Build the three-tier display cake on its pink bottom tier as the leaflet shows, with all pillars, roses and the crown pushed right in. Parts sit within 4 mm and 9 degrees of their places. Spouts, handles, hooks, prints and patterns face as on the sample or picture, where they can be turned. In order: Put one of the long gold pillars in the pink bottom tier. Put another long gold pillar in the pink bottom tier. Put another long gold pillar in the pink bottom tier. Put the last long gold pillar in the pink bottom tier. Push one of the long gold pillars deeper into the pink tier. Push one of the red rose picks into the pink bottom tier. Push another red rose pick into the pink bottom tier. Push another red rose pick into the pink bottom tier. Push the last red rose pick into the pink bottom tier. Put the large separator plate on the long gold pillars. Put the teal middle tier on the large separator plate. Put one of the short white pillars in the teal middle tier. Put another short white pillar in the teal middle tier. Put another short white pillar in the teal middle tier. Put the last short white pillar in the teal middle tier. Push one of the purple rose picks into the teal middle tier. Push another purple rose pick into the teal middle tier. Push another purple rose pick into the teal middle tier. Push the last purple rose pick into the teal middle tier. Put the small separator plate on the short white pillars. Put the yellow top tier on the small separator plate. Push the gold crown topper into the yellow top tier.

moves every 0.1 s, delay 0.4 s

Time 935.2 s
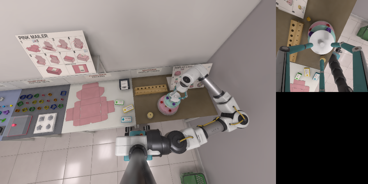C565 R573697334501600499494499400069t500459699i536520699m464521699e637648281

R449546470500499501500
R451549471
R455553473500499501500
R458556475
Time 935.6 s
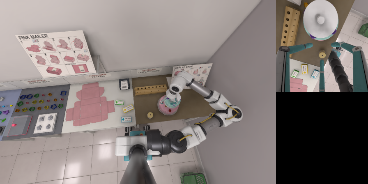C565 R556708325502600499495499400070t500459699i536520699m464521699e634652290

R462559477500499501500
R466561480501499501500
R473562483e484533513
R480561487
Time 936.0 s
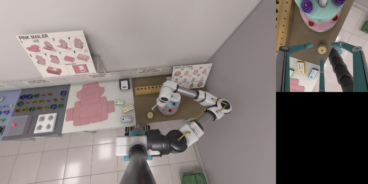C565 R542726316502600499496499400070t500459699i536520699m464521699e627659302

R488551492
R493538495
R497521497
R498510498
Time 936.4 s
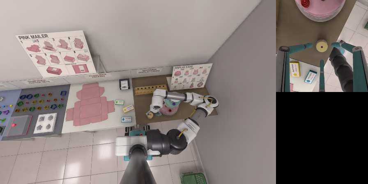C565 R532746310501600500497500400070t500459699i536520699m464521699e619670309

hold
hold
hold
R499503499
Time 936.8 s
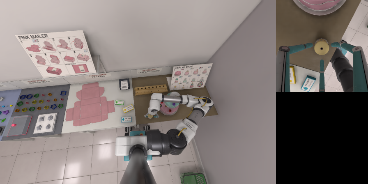C565 R531756309501600500497500400070t500459699i536520699m464521699e618676309

R499507499
R499514499
R499518499500500501500
R499518499
R499515499
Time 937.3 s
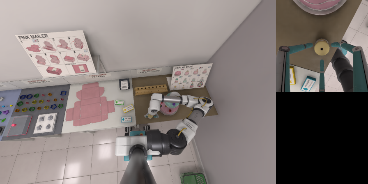C565 R531757309501600500497500400070t500459699i536520699m464521699e618676309

hold
hold
R499500499
Rt500503500i498499500m502499500
